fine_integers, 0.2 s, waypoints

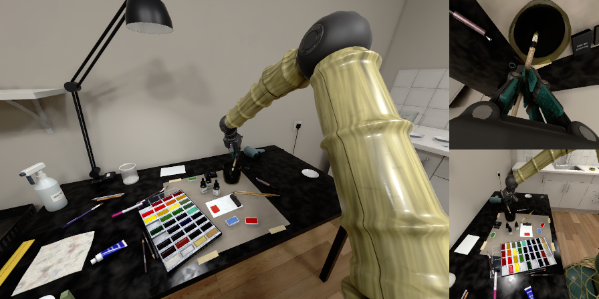R 897 -355 155, 34 -32 -88, 69 72 0, 10. Base. Camera 135 -31 561, 86 -29 -41, -32 -95 0
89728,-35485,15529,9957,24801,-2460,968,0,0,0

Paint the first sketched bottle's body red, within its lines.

90200,-35130,15284,9967,24832,-2528,13,5,0,-1
